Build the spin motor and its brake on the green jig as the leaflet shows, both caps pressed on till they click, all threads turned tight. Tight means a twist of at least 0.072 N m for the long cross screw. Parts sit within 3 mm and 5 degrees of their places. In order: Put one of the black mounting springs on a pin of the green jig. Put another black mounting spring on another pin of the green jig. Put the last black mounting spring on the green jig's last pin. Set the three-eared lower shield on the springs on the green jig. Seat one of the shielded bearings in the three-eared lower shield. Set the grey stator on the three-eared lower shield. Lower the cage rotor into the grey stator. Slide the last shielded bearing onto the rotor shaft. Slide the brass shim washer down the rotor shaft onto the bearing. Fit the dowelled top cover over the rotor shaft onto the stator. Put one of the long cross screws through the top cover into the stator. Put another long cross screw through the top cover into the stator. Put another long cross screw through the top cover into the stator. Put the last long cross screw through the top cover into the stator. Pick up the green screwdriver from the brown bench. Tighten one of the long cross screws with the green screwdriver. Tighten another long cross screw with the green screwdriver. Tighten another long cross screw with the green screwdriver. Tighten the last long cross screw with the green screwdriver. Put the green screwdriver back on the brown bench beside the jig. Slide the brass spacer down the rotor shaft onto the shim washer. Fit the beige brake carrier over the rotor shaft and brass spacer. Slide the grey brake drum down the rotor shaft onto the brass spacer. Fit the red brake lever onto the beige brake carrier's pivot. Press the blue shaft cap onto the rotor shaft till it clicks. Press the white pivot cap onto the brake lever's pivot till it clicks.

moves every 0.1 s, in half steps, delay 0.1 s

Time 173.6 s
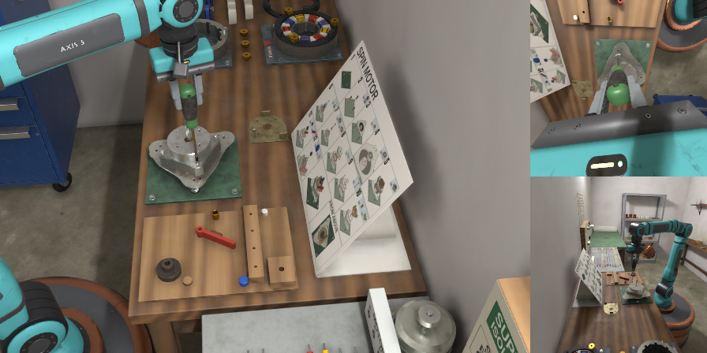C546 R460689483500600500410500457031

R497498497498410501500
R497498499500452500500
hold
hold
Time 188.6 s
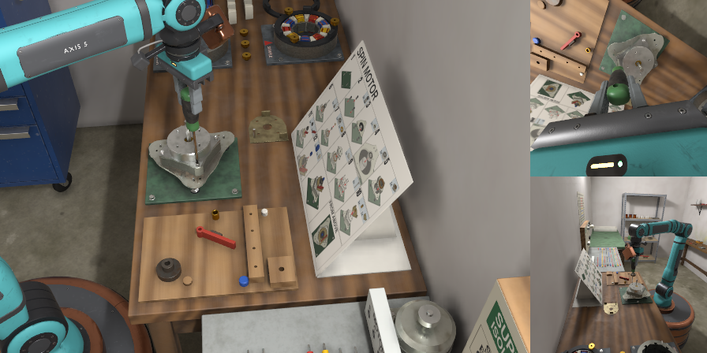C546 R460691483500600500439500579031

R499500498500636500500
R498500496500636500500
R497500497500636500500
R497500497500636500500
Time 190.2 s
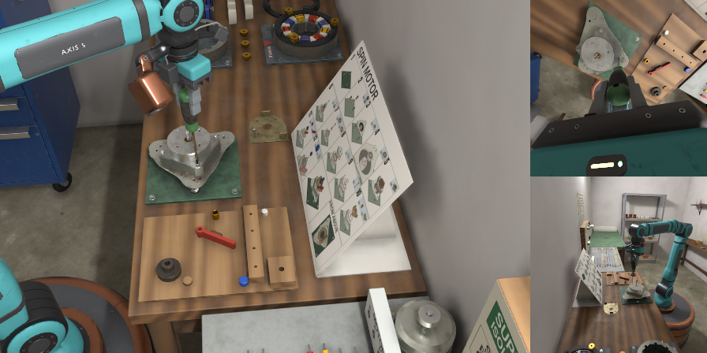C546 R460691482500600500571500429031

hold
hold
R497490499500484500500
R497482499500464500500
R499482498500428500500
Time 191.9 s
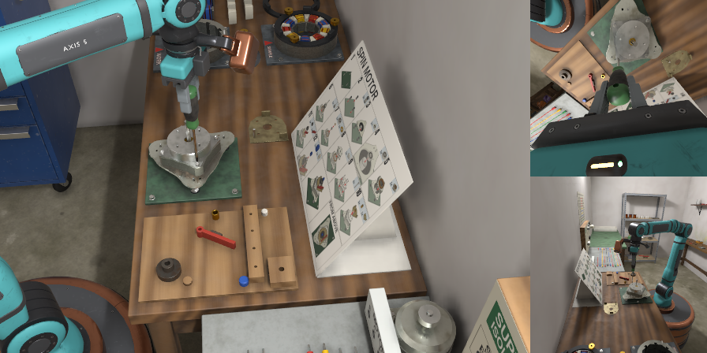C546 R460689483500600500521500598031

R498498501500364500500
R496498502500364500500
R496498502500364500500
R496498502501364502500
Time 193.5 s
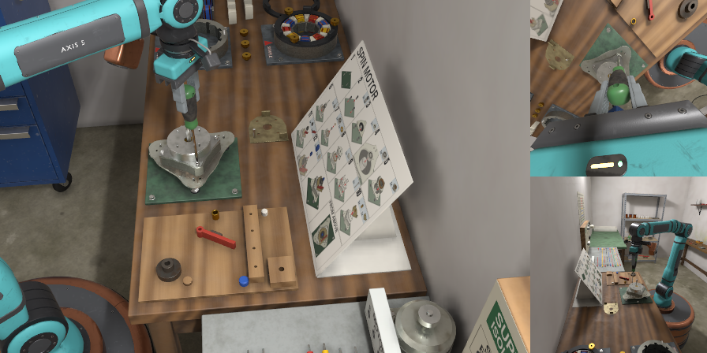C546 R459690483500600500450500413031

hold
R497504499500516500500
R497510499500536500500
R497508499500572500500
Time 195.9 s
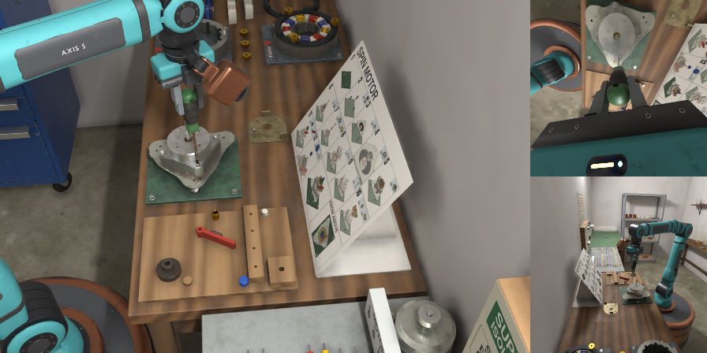C546 R460691482500600500592500540031

R497500499500636500500
R497500499501636502500
R497500499501630502500
R497500499500592500500
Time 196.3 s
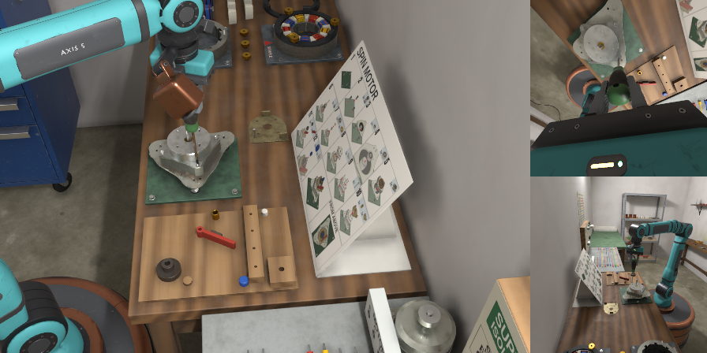C546 R460691482500600500592500462031

R497500499500548500500
R497500499
hold
hold
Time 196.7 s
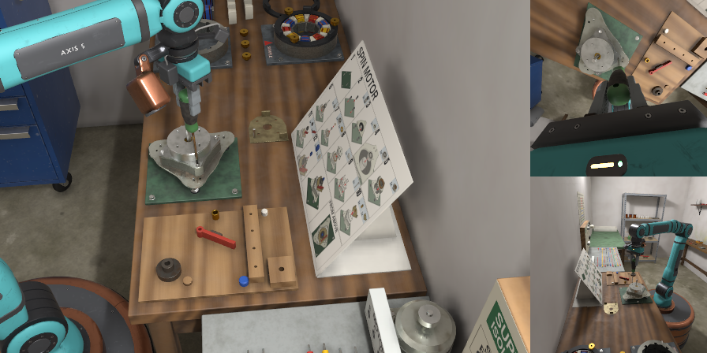C546 R460691482500600500570500428031

hold
R497490499500484500500
R499482498500464500500
R499482498500426500500
R499488498500396500500
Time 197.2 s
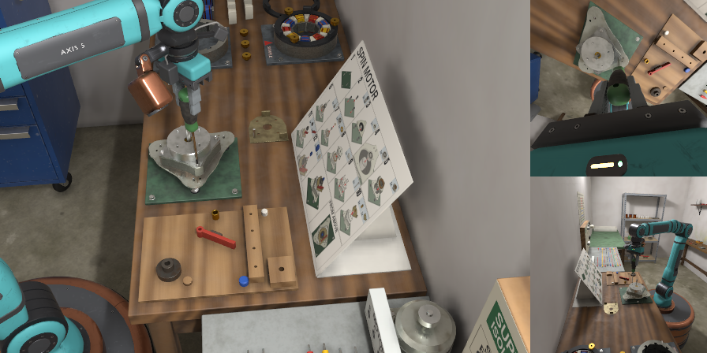C546 R460690482500600500575500434031

R499494498499374498500
R500498500499368498500
R502498499499366498500
R502498499500364500500
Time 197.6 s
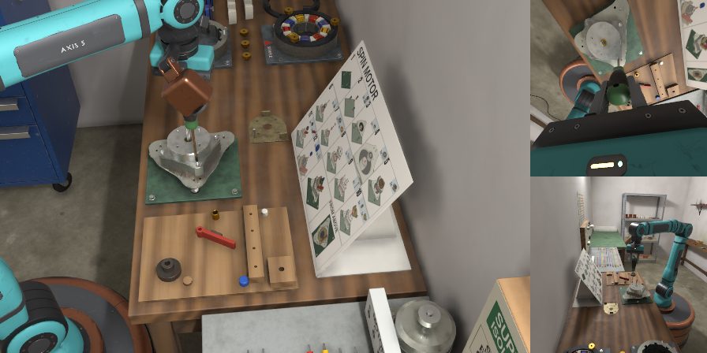C546 R460689482500600500600500495031

R500498500500364500500
R500498500500364500500
R498498501502364499500
R500498500502364499500
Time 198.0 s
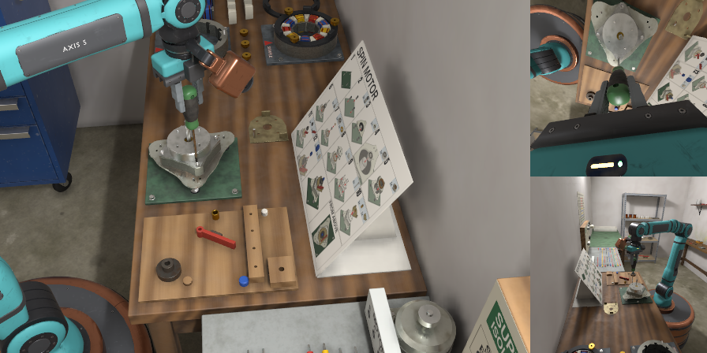C546 R460689482500600499573501568031

R498498501502364499500
R498498501500364500500
R498498501500364500500
R498498501500364500500
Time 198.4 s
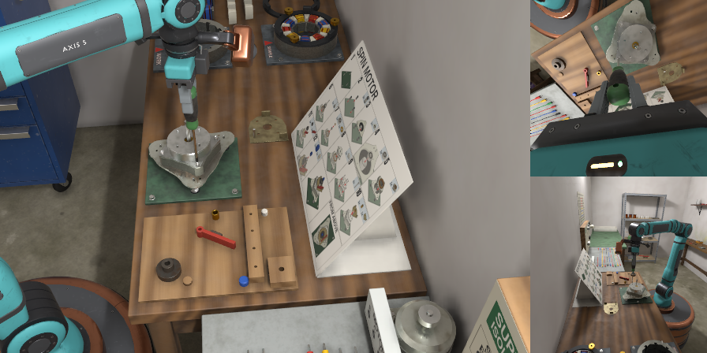C546 R460689482500600500501500600031

R498498501500364500500
R496498502501364502500
R496498502501364502500
R496498500501364502500
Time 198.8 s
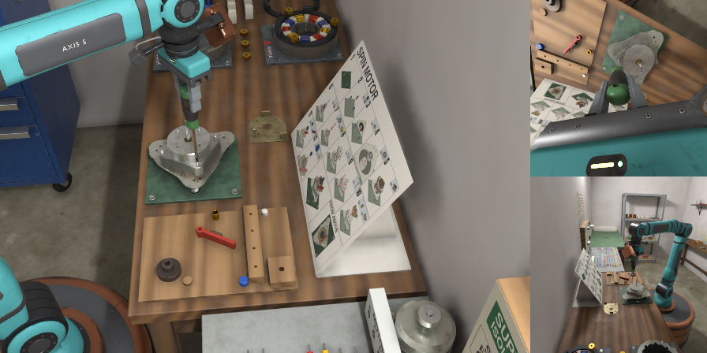C546 R460690483501600499428501570031

R497498499500364500500
R497498497500364500500
R497498497500364500500
R495498498500364500500
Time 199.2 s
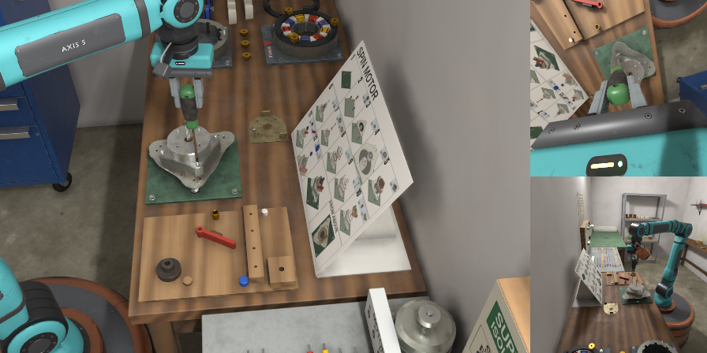C546 R460690483501600500400501496031

R495498498498364501500
R497498499498372501500
R497498499498408501500
R499498498
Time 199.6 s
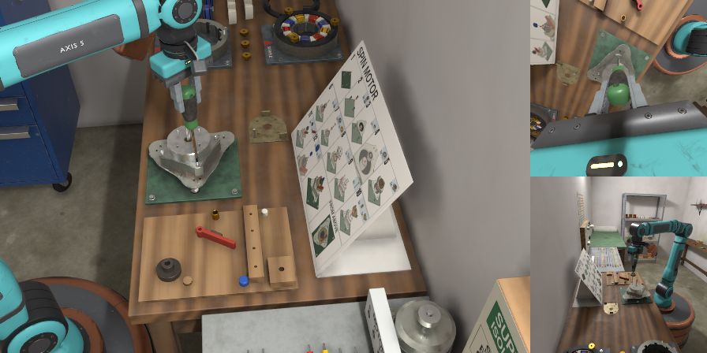C546 R459690483501600500433500426031

R497498499500484500500
hold
hold
hold
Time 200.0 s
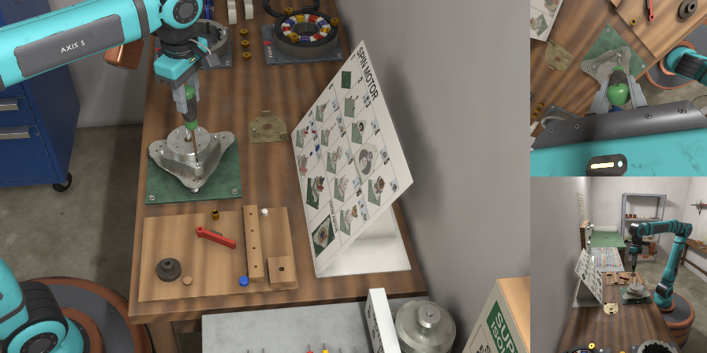C546 R459690483500600500450500413031

R499504498500516500500
R499508498500536500500
R500508500500572500500
R500504500500602500500
R500502500500624500500
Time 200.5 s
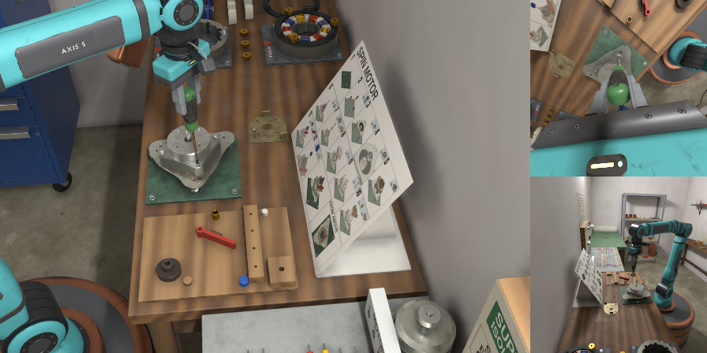C546 R460691483500600500435500424031

R500500500500632500500
R499500498500636500500
R501500497500636500500
R501500497500636500500
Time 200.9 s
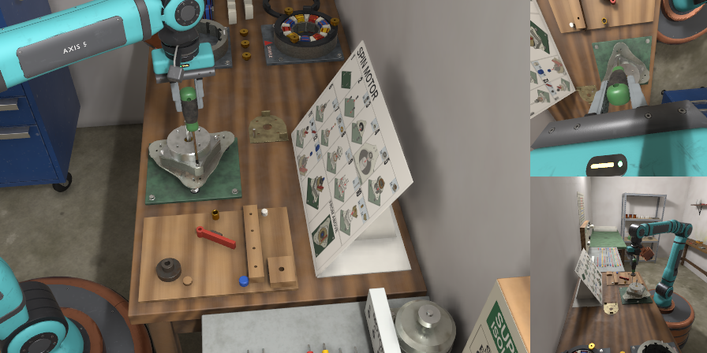C546 R460691483500600500401500490031

R499500498500632500500
R499500498500608500500
R497498499500492500500
R497498499500454500500
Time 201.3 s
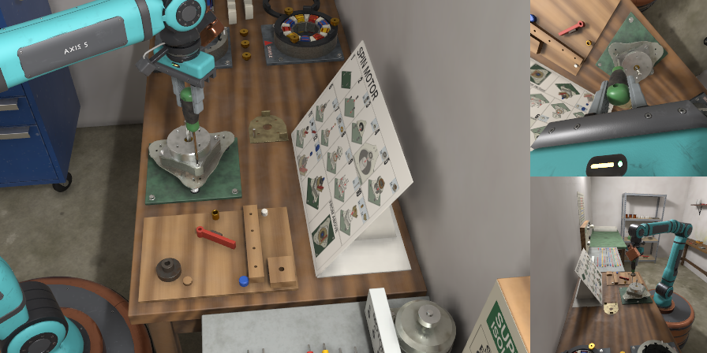C546 R460691483500600500421500561031

hold
hold
hold
R499492498500506500500
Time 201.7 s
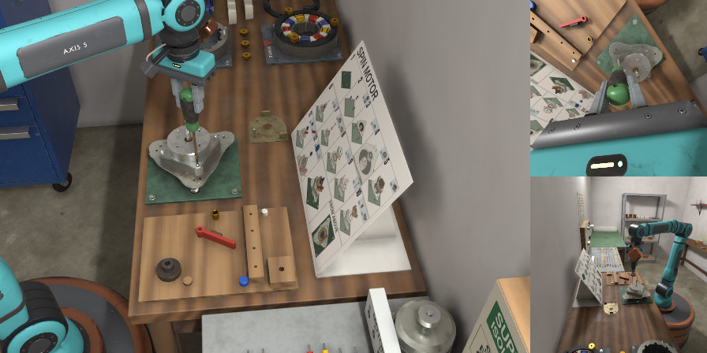C546 R460691483500600500411500545031

R499486498500514500500
R499476498
R497470499500500500500
R497476499500462500500
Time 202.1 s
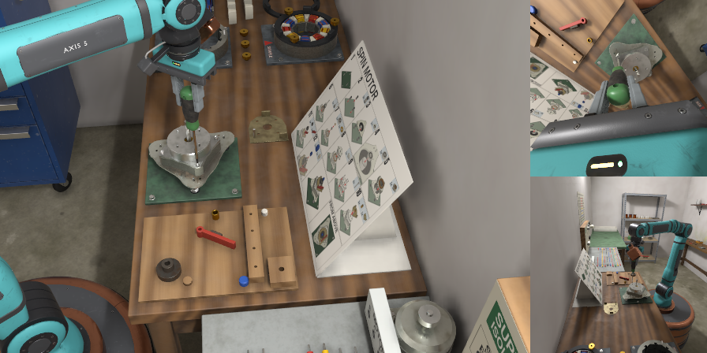C546 R460690483500600500413500549031

R498486501500424500500
R497496499500396500500
R496498500500386500500
R496498500500382500500
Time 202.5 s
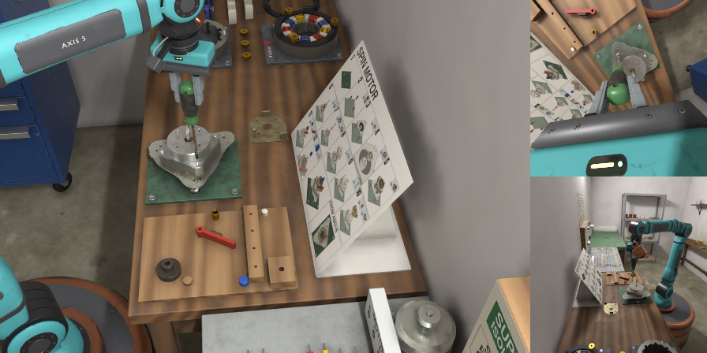C546 R460687483500600500401500517031

R496496500500380500500
R497498499500380500500
R497498497500380500500
R497498497500382500500
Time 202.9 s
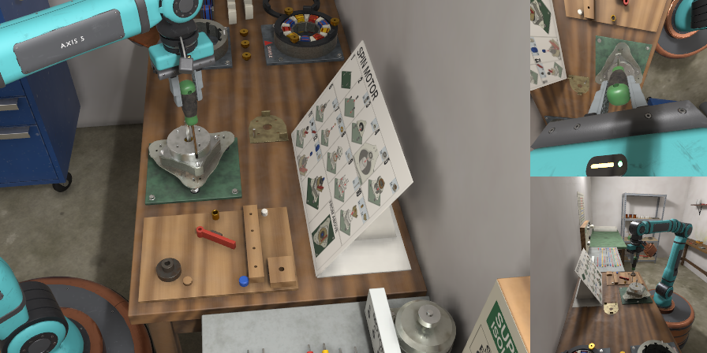C546 R460687483500600500414500448031

R497498497498382501500
R498498496498382501500
R498498496498386501500
R498496496500420500500
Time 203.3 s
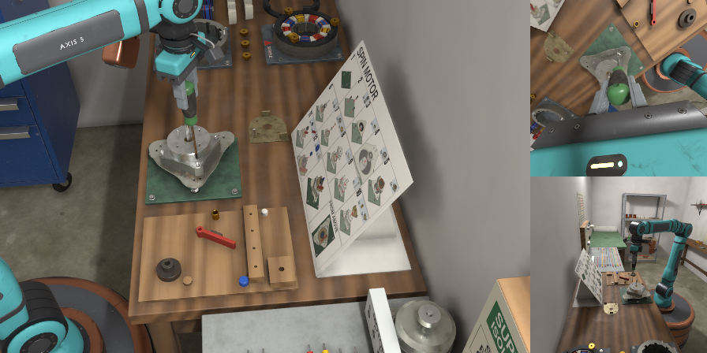C546 R460687483500600500468500405031

R497496499500458500500
hold
hold
hold
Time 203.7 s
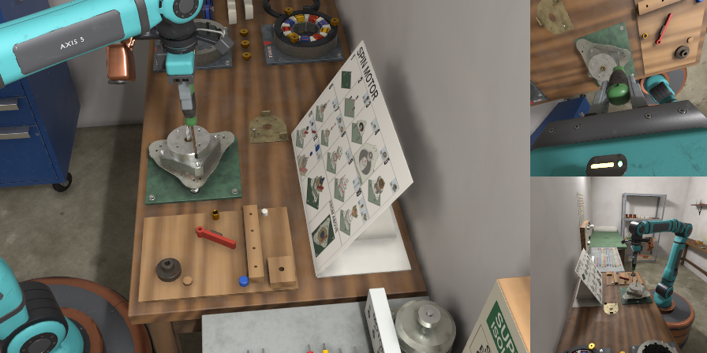C546 R460687483500600500503500400031

hold
R484496494500484500500
R467496490499468498500
R439494490501456497500
R416492498502454499500
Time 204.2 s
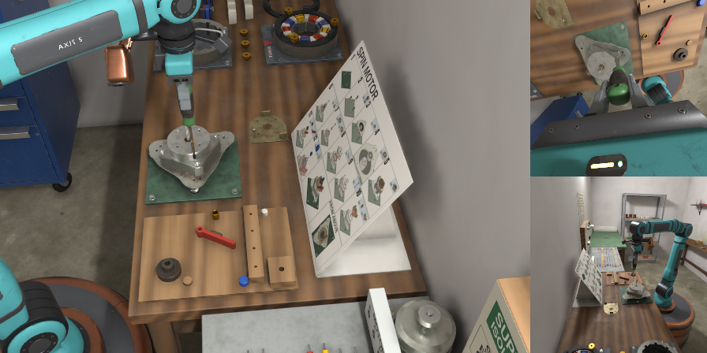C546 R458687482500600500511500401031

R410494525500454500500
R419498549500454500500
R442502557498458501500
R463502549501464502500
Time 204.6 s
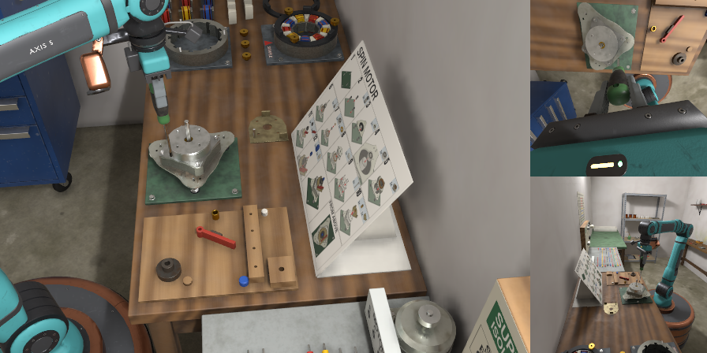C546 R444686485501600500537500407031

R481504530501478502500
R491506515
R496504502500496500500
R497502499
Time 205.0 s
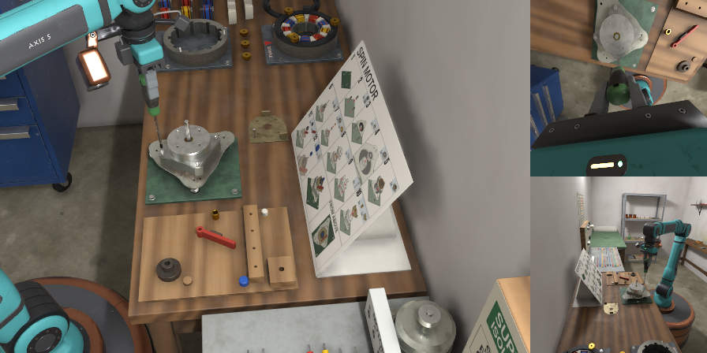C546 R439688491500600500551500414031

hold
hold
hold
R500500500
R498504501
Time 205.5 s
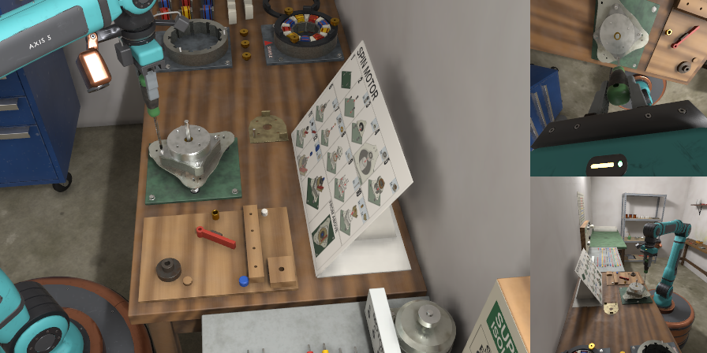C546 R439688491500600500552500415031

R498506501500504500500
R498508501500510500500
R498508501502522499500
R498508501502540499500
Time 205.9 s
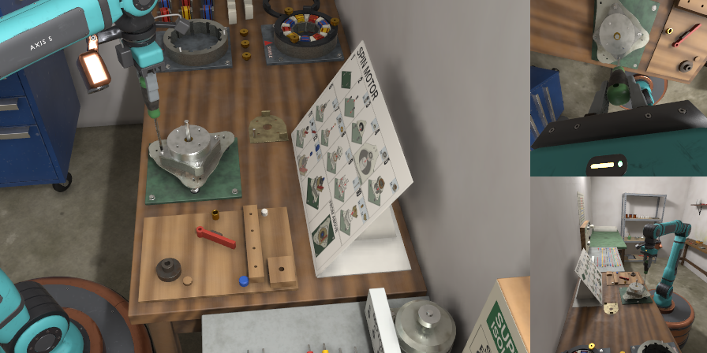C546 R439690492500600500549500413031

R498506501502572499500
R499502503502604499500
R501502502500626500500
R501502502503634501500
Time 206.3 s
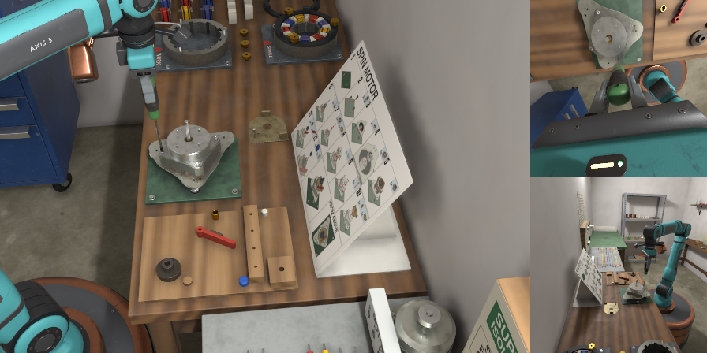C546 R439690492500600500506499400031

R501500502502636499500
R500500500502638499500
R501500502502638499500
R502500499502638499500
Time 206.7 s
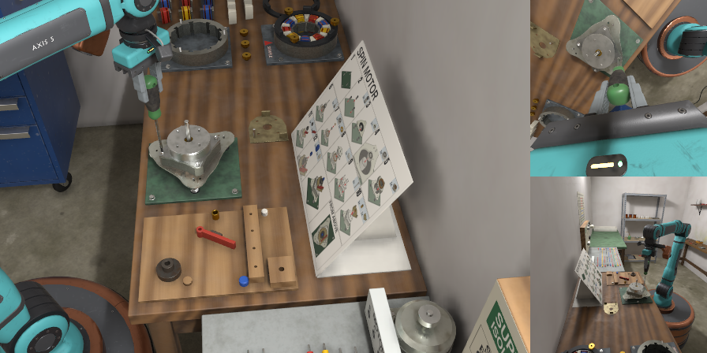C546 R440691492500600499432499426031

R502500499502638499500
R502500499502638499500
R502500499502638499500
R500500500501638497500
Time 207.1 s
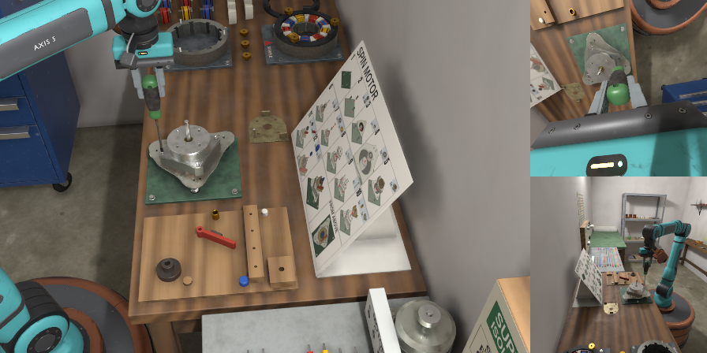C546 R440691492499600499400499499031

R499500498501636497500
R499500498501636497500
R501500497501636497500
R501500497501638497500
